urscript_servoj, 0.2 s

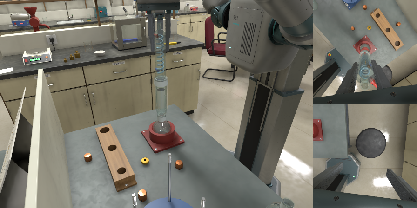R joints -20 134 26 132 123 -63 52, 419 -312 1136, 0 0 -100, 0 -100 0, 128. L joints 114 27 -89 106 -66 96 -31, 520 82 1201, 0 0 -100, 93 -36 0, 39. Torso joints 734. Base. Camera 727 760 1381, -23 -84 -50, -96 28 -3
servoj([-0.3412, 2.3427, 0.4471, 2.2989, 2.1414, -1.1082, 0.9002]) # right
rq_move(0) # right
servoj([1.9963, 0.4764, -1.5464, 1.8515, -1.1461, 1.6705, -0.5382]) # left
rq_move(177) # left
set_torso([0.734])
set_base([0.000, 0.000, 0.0000])

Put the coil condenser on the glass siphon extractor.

servoj([1.9951, 0.4748, -1.5472, 1.8500, -1.1466, 1.6706, -0.5384]) # left
rq_move(103) # left
